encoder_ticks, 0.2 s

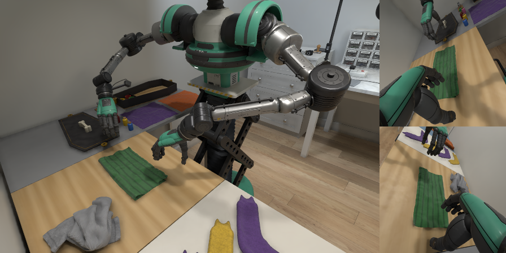R joints 55 67 -72 106 97 -40 -41, 448 -192 869, 4 7 -100, 44 89 9, 70, tips 15 4 124, 21 89 125, 4 89 125, -13 89 121, -27 88 110. L joints 44 63 -62 113 86 -44 -34, 409 135 869, 3 -8 -100, -34 94 -9, 69, tips 15 -5 125, 21 -89 125, 4 -89 126, -13 -90 122, -27 -88 109. Torso joints 303. Base. Camera 772 616 1330, -59 -63 -50, -71 70 -5
2670,2816,1225,3249,3154,1594,1584,70,15,4,124,21,89,125,4,89,125,-13,89,121,-27,88,110,2549,2763,1339,3331,3031,1542,1656,69,15,-5,125,21,-89,125,4,-89,126,-13,-90,122,-27,-88,109,303,0,0,2048

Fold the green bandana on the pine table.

2673,2802,1226,3237,3154,1587,1580,63,15,9,124,21,84,125,4,84,125,-13,84,121,-28,87,110,2553,2750,1337,3326,3024,1536,1659,63,15,-10,125,21,-84,125,4,-84,126,-13,-85,122,-27,-86,109,303,0,0,2048
